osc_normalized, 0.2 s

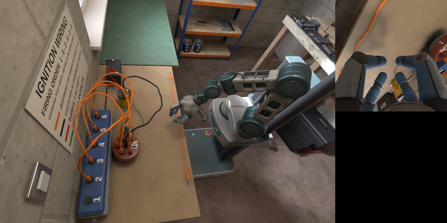R 417 25 950, 50 -2 -87, 85 -17 50, 34, tips 0 -27 157, 26 0 158, 0 26 157, -26 0 157. Base. Camera 638 478 1715, -20 -53 -83, -98 15 14

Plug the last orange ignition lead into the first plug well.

[-0.066, 0.309, -0.046, 0.095, 0.167, -0.186, 0.57, 0.000, 0.000, 0.000, 0.000, 0.000, 0.000, 0.000, 0.000, 0.000, 0.000, 0.000, 0.000, 0.000, 0.000, 0.000]
